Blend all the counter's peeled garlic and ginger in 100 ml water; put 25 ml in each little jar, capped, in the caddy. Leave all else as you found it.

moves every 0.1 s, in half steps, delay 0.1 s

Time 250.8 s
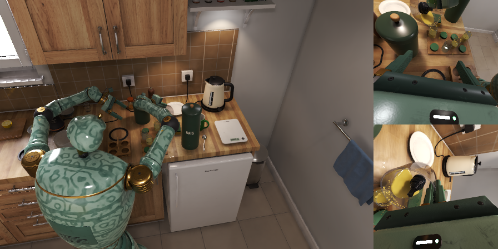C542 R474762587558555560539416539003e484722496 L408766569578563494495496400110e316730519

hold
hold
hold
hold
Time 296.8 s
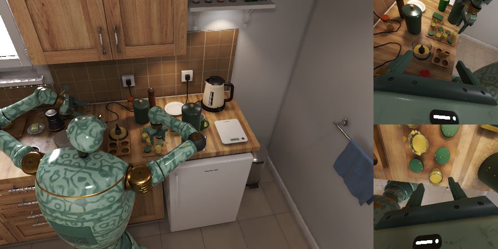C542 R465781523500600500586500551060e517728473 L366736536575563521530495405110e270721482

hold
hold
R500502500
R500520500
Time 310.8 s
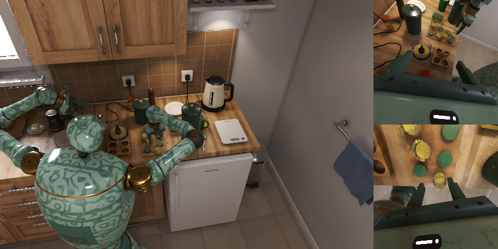C542 R457777528499600500593501537056e511723479 L366736536575563521530496405110e270720482

R396456565501548504500
R393474565500548506500e399464562
R390486567500548506500
R388496569500546506500
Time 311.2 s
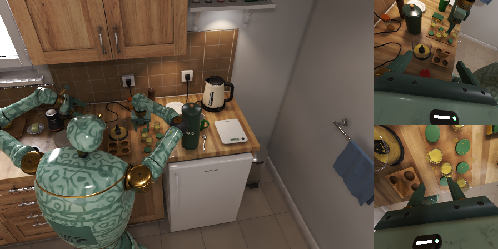C542 R435770542497600501600503503056e489715492 L366736536575563521530495405110e270720482

R387504570500546506500
R396518565501544504500
R411534555501540504500
R443532536501526504500
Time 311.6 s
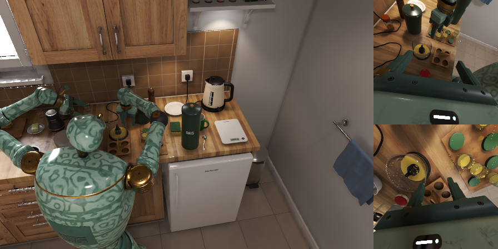C542 R414773555494600501596506472056e465718500 L365736536575563521530495405110e270720482

R474518517
hold
hold
hold
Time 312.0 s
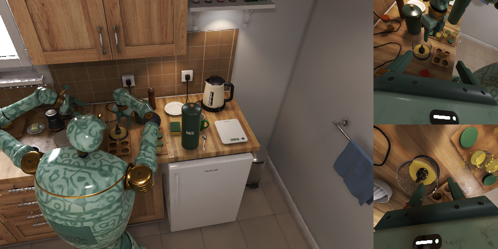C542 R411775557493600502594507468056e461720501 L366736536575563521530495405110e270720482

hold
hold
hold
R500526500500500500479
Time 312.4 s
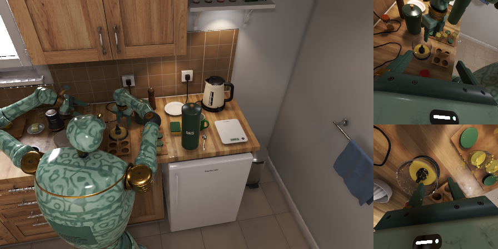C542 R411775557493600502594507468056e461720501 L366736536575563521530495405110e270720482

R500550503e501524504
R500558503e501528504
R500548503e499522504
R500534500
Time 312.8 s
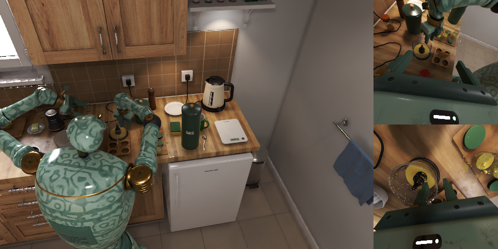C542 R411786558493600502594507468035e461725502 L366736537575563521530495405110e270721482

R501524499
hold
R500504500
hold
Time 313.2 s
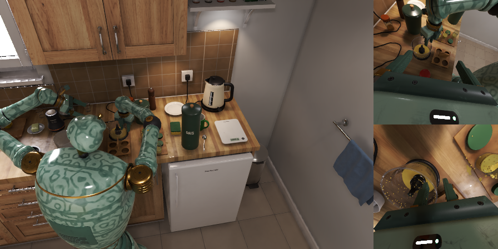C542 R411789558493600502594507468035e461727502 L366736536575563521530495405110e270721482

hold
R500498500500500500465
hold
R500498497
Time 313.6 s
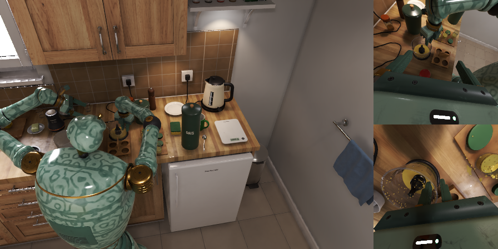C542 R411789558493600502594507468004e461727502 L366736536575563521530495405110e270721482

hold
hold
hold
hold
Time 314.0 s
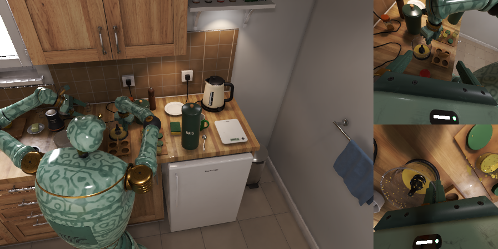C542 R411789558494600502594507468004e461727502 L366736536575563521530495405110e270721482

hold
R501492499
R504460499504496496500
R513424499509488492500
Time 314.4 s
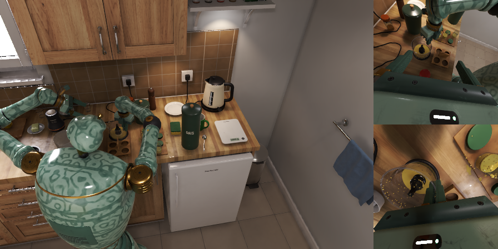C542 R411787558495600503595506469004e461725502 L366736536575563521530495405110e270721482

R530408493516476485500
R547414488519468479500 L507502496500502500500
R558418485519466473500e541438477 L542522498501514501500
R561420485519466471500e539438474 L579544499500526503500
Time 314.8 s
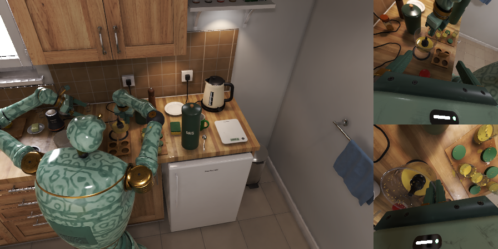C542 R419769556507599515599494489004e468713498 L369738536575563518526496404110e271720484

R567424486518466469500e543442470 L602556499499532504500
R572432483516466468500e546452470 L603558498500534503500
R580440479513466465500e551460467 L603556498501534501500
R587452475512468463500e560470464 L602556496500532500500
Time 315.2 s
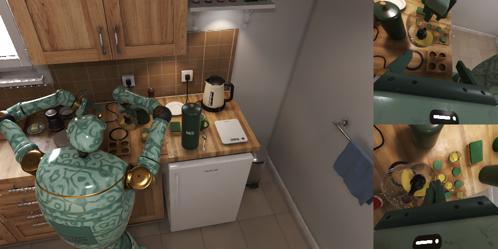C542 R434755553524592530595471511004e478703492 L389750536576565499503496400110e285719501

R592468475511468462500e566478462 L603556498499532499500
R595484472509470463500 L603556498500534497500
R595492472508472462500 L602554499501534496500
R597492471508474459500 L595552497501532496500
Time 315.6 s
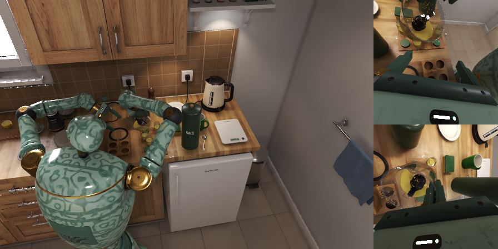C542 R453750547540581544579446528004e492700484 L411761536574564480478495403110e305725515

R597492471506476458500 L561532497500518497500
R594492471504476458500
R587494469504478458500 L501500499
R578500472504482460500
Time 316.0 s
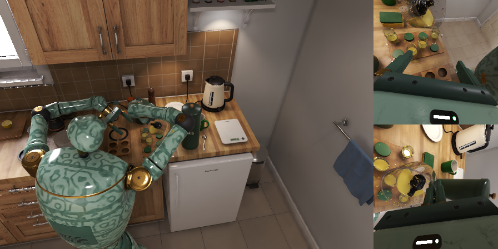C542 R472749541553565555553424538004e505702475 L418766536573563474470495405110e313728518

R554516484502488473500 L500500500500500500500
R528530492499494484500
R509536497499498493500
R500534497
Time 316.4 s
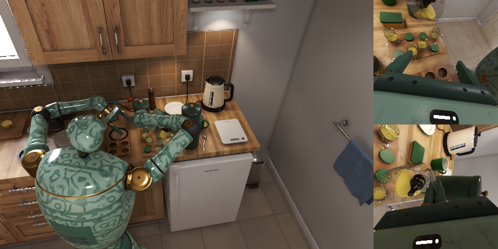C542 R480754539558557558540418540004e509707473 L418766536573563474470495405110e313728518

R499522499
hold
hold
hold
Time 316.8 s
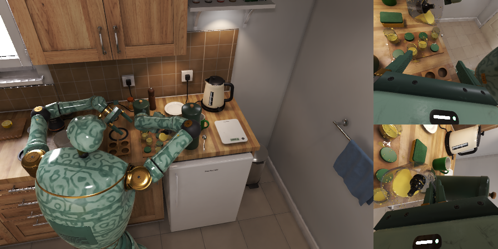C542 R480758539558557558540418540004e509708474 L418766536573563474470495405110e313728518

hold
R500498497
hold
hold
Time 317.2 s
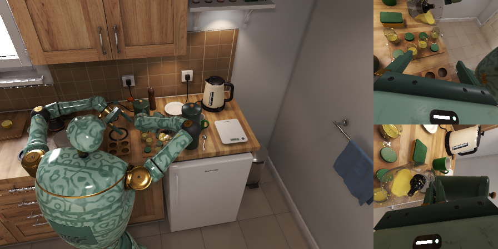C542 R480758539558557558540418540004e509708474 L418766536573563474470495405110e313728518

hold
hold
hold
hold
